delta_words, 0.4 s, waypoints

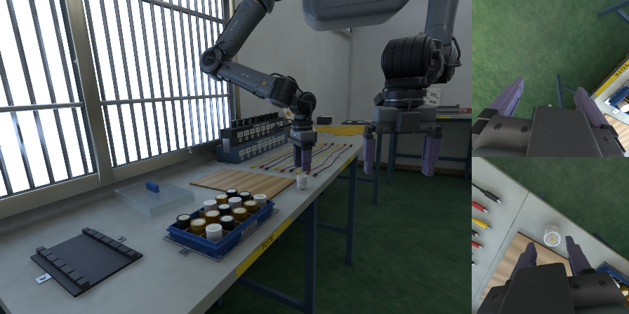R 212 248 850, 0 100 0, 16 0 -99, 54. L 314 162 497, 0 100 0, -96 0 27, 94. Base. Camera 332, -1 24 97, 100 6 0

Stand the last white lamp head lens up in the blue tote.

R right 5 away 5 tipaway 0 L right 0 tipaway 0 B500500500
